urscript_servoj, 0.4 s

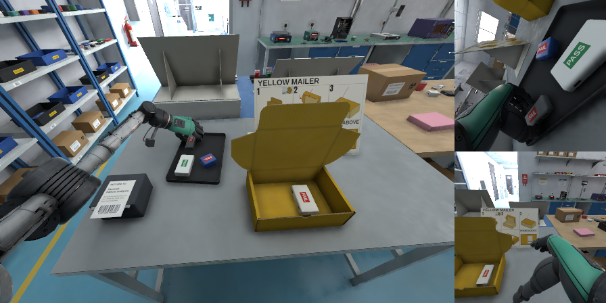R joints -20 46 68 125 95 -81 22, 361 -415 261, 25 56 -79, 97 -20 17, 96, tips 15 -12 123, 21 106 124, 4 106 125, -13 107 122, -28 104 102. L joints 68 27 -43 41 91 -63 -103, 703 226 23, 46 -4 -89, -6 100 -7, 45, tips 15 -17 124, 21 -76 125, 4 -77 125, -13 -78 122, -27 -81 109. Torso joints 237. Base. Head 6 35. Camera 145 9 475, 73 8 -67, 10 -99 -1
servoj([-0.3467, 0.8096, 1.1839, 2.1835, 1.6597, -1.4209, 0.3847]) # right
rq_move(0) # right
set_thumb([0.015, -0.012, 0.123]) # right
set_index([0.021, 0.106, 0.124]) # right
set_middle([0.004, 0.106, 0.125]) # right
set_ring([-0.013, 0.107, 0.122]) # right
set_little([-0.028, 0.104, 0.102]) # right
servoj([1.1815, 0.4704, -0.7443, 0.7197, 1.5970, -1.1073, -1.7937]) # left
rq_move(137) # left
set_thumb([0.015, -0.017, 0.124]) # left
set_index([0.021, -0.076, 0.125]) # left
set_middle([0.004, -0.077, 0.125]) # left
set_ring([-0.013, -0.078, 0.122]) # left
set_little([-0.027, -0.081, 0.109]) # left
set_torso([0.237])
set_base([0.000, 0.000, 0.0000])
set_head([0.1022, 0.6076])

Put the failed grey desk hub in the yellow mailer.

servoj([1.1808, 0.4649, -0.7430, 0.7090, 1.5965, -1.1033, -1.8020]) # left
rq_move(131) # left
set_middle([0.004, -0.076, 0.125]) # left
set_ring([-0.013, -0.077, 0.122]) # left
set_little([-0.027, -0.080, 0.109]) # left
set_base([0.000, 0.000, -0.0003])
set_head([0.1043, 0.6079])
